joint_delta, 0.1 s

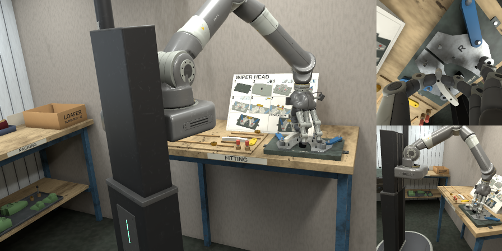R joints -13 51 -29 97 23 51 70, 627 -71 68, -1 4 -100, -48 -88 -3, 8, tips 0 -18 159, 30 97 175, 0 13 160, -30 95 176. Torso joints 852. Base. Camera -560 -864 523, 59 76 -27, 77 -63 -9

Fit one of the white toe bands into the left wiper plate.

R504505503496503500498492t500511494i500499500m500483490r500500499 B500500500
